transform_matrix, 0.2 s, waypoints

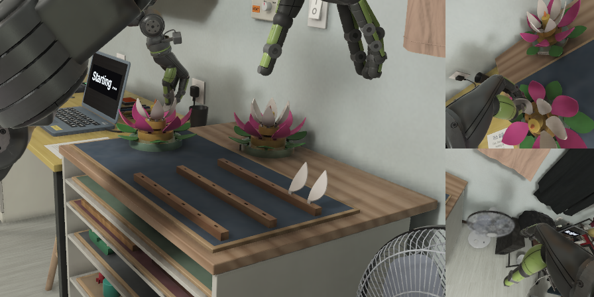R 422 -379 387, 0 -1 -100, 100 0 0, 96, tips 15 -12 123, 21 106 124, 4 106 125, -13 107 122, -28 104 102. L 338 594 124, -21 -15 -97, -83 -49 26, 0, tips 15 -40 124, 24 -53 125, 7 -52 125, -10 -43 56, -22 -42 51. Base. Camera 199 -1031 493, 17 94 -29, 99 -17 4
right matrix: 0.000 1.000 0.002 0.422 1.000 0.000 -0.008 -0.379 -0.008 0.002 -1.000 0.387; gripper: 0.096; thumb: 0.015 -0.012 0.123; index: 0.021 0.106 0.124; middle: 0.004 0.106 0.125; ring: -0.013 0.107 0.122; little: -0.028 0.104 0.102
left matrix: 0.508 -0.835 -0.212 0.338 -0.861 -0.486 -0.150 0.594 0.022 0.259 -0.966 0.124; gripper: 0.000; thumb: 0.015 -0.040 0.124; index: 0.024 -0.053 0.125; middle: 0.007 -0.052 0.125; ring: -0.010 -0.043 0.056; little: -0.022 -0.042 0.051
base: 0.000 0.000 0.000

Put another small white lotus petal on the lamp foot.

right matrix: 0.000 1.000 0.003 0.421 1.000 0.000 -0.006 -0.379 -0.006 0.003 -1.000 0.387
left matrix: 0.515 -0.839 -0.175 0.337 -0.857 -0.499 -0.129 0.593 0.021 0.217 -0.976 0.122; thumb: 0.016 -0.049 0.121; index: 0.022 -0.049 0.124; middle: 0.006 -0.047 0.122; ring: -0.010 -0.042 0.056; little: -0.021 -0.041 0.052
